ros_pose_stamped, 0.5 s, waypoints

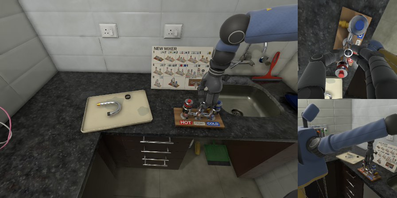R 577 -348 136, 0 0 -100, -100 -8 0, 15, tips 0 -20 176, 15 18 178, -15 19 178. Base. Head -6 44. Camera 137 -16 619, 71 -7 -70, -10 -99 0
pose: {position: {x: 0.5767, y: -0.3476, z: 0.1358}, orientation: {x: 0.734, y: -0.679, z: 0.000, w: 0.000}}
gripper: {position: 0.0154}
thumb: {thumb_x: 0.0000, thumb_y: -0.0197, thumb_z: 0.1758}
index: {index_x: 0.0152, index_y: 0.0177, index_z: 0.1779}
middle: {middle_x: -0.0152, middle_y: 0.0188, middle_z: 0.1781}
base: {forward: 0.0000, left: 0.0000, turn_left: 0.000}
head: {pan: -0.102, tilt: 0.766}

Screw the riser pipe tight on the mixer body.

pose: {position: {x: 0.5760, y: -0.3498, z: 0.1362}, orientation: {x: 0.336, y: -0.942, z: -0.001, w: 0.001}}
gripper: {position: 0.0010}
thumb: {thumb_x: 0.0000, thumb_y: -0.0082, thumb_z: 0.1712}
index: {index_x: 0.0152, index_y: 0.0077, index_z: 0.1741}
middle: {middle_x: -0.0152, middle_y: 0.0068, middle_z: 0.1741}
base: {forward: 0.0001, left: 0.0000, turn_left: 0.000}
head: {pan: -0.100, tilt: 0.766}
